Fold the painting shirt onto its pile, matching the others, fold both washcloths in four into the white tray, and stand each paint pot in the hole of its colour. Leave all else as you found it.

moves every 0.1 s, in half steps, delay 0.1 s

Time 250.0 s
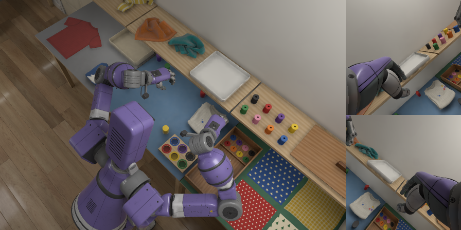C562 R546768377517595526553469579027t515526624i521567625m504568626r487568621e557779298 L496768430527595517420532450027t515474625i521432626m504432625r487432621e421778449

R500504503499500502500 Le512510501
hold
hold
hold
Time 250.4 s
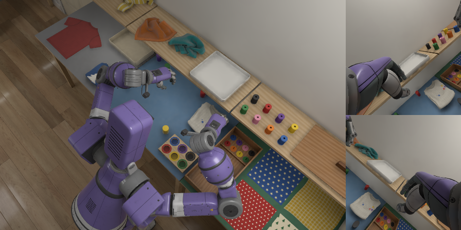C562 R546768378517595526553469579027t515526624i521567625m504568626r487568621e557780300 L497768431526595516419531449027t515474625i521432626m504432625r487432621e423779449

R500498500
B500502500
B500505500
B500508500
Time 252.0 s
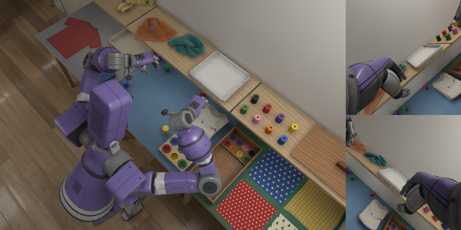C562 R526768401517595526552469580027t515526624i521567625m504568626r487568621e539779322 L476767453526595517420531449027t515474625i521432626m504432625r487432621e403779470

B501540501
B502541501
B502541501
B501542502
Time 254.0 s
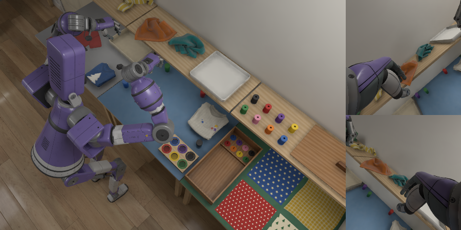C562 R478768455516595526551469581027t515526624i521567625m504568626r487568621e492779377 L427767507525595517421531447027t515474625i521432626m504432625r487432621e353779523

B501508500
hold
hold
hold
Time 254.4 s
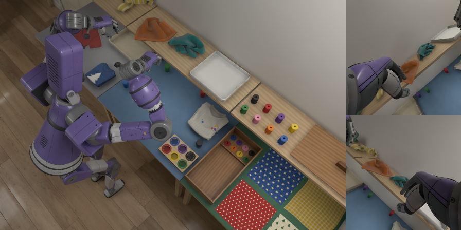C562 R476768458516595526551469581027t515526624i521567625m504568626r487568621e489779380 L425767509526595517421531447027t515474625i521432626m504432625r487432621e351779525

hold
hold
hold
hold
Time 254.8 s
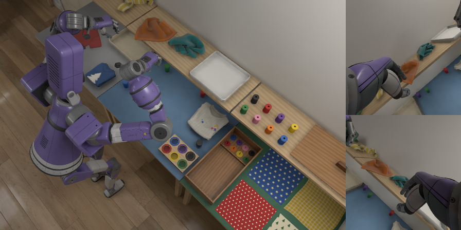C562 R476768457516595526551469581027t515526624i521567625m504568626r487568621e490779380 L425767509525595517421531447027t515474625i521432626m504432625r487432621e351779525

hold
hold
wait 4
R503510500500500503500t500495500i500505500m500505500r500505500 L505512506503498495500t500505500i500495500m500495501r500495500e484504501
R507524500503500507500t500492500i500508500m500508500r500508500 L514524515508496489500t500508500i500492500m500493501r500492500e469510502
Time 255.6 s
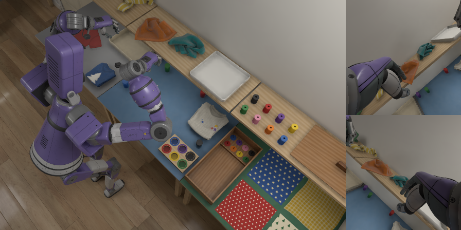C562 R476768457516595526551469581027t515526624i521567625m504568626r487568621e490779380 L426767509526595517421531447027t515474625i521432626m504432625r487432621e351779525

R510538500505502511500 L521538522513494482500m500493500e463524503
R514548498506502512500 L525548527517492476500
R515556496508502513500 L525552527520492475500
R517560497507502515500 L525552527520492475500e479564502
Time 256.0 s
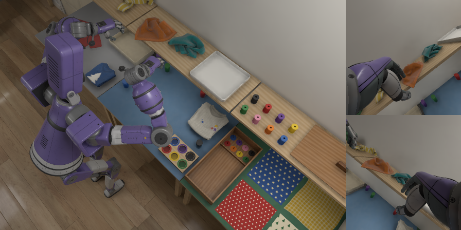C562 R478776457509595529553470579042t515519624i521575625m504576626r487576621e490785375 L430776514537588528429547447042t515481625i521425626m504425625r487424622e344783526

R516560494507502515500 L523550523520492475500
R516562494507502515500 L523552523519492474500
R517564493510500517500 L520548520518492478500
R519568491513500524500 L519550518517492480500
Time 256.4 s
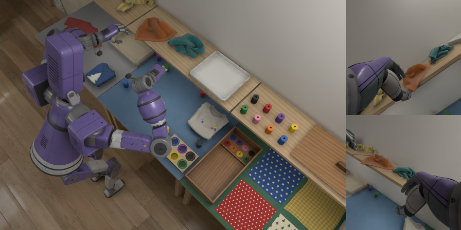C562 R481788456500594534557472577042t515518624i521575625m504576626r487576621e489794366 L436785520550576542442565451043t515482624i521424626m504424625r487424622e340796526

R521574488515500528500 L519554518517494480500
R522576486515500528500 L517554517516494482500
R520578485515500528500 L514550518517494483500
R520578485516498529500 L516542516517494483500
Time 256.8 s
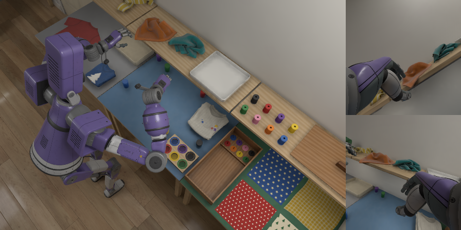C562 R485805454481587545563476574042t515518624i521575625m504576626r487576621e482802346 L440797524557562553454578458043t515482624i521424626m504424625r487424622e337809523

R519580487516498529500e466486431 L516532516515494486500e501530491
R515576489517498527500 L517518514510496490500
R513576489519496528500 L516510516
R513572489519496526500 L514506515
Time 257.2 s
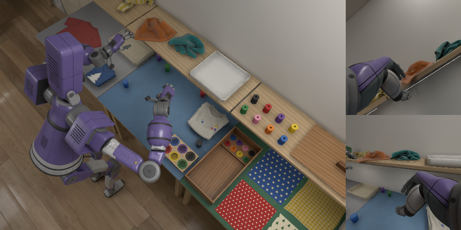C562 R487819452465577553565480573042t515518624i521575625m504576626r487576621e477800336 L443801527560553559462584463043t515482624i521424626m504424625r487424622e337813522

R511560491517498522500 L511502513
R509544494511498515500 L509500509
R504524498506498509500 L507500505
L503500502501500498500
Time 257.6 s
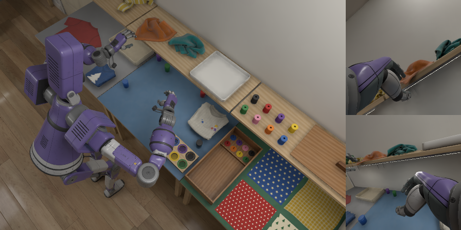C562 R489830451454566559566481572042t515518624i521575625m504576626r487576621e474801333 L445801529560553559462585463043t515482624i521424626m504424625r487424622e339814522

hold
hold
hold
hold
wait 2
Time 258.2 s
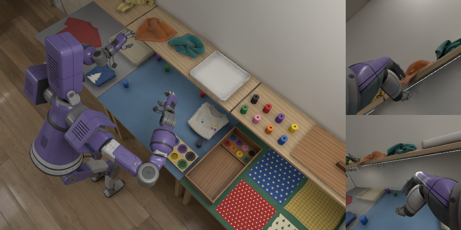C562 R489830451453566559566482573042t515518624i521575625m504576626r487576621e474801333 L445801529561553560462585463043t515482624i521424626m504424625r487424622e339814522

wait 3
L509500509
L520500517
L527504524
L524506522499500502500t500498500i500503500m500503500r500503500
L516504516498500503500t500494499i500503499m500501500
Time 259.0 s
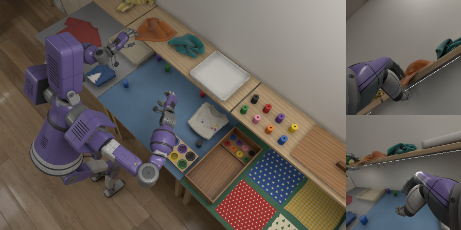C562 R489830451453566559566482573042t515518624i521575625m504576626r487576621e474801333 L449802532561553560462585463043t515482624i521424626m504424625r487424622e341815522

L507500507494500505500t500496500i500503500m500502500r500502500
L503496502489500509500t500499500r500505500
L503492502484500516500t501496500i500503500m500502500r500505500e512470511
L503488502480500520500t500499500r500502500e516460512
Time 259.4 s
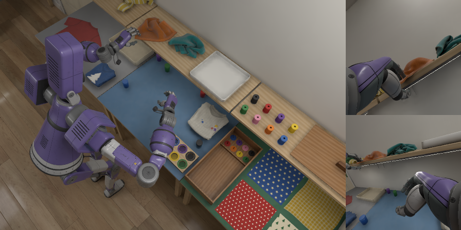C562 R489830451453566559566482573042t515518624i521575625m504576626r487576621e474801333 L451802534558558557459582459036t515478624i521427626m504426625r487427622e343814522

L502486504478500524500t500496500i501506500m500507500r500505500
L502484501475500524500t500496500m500505500r500505500
L502486501475500524500t500494500i500505500m500506500
L502484501475500524500t500496500i500506500m500505500r500505500
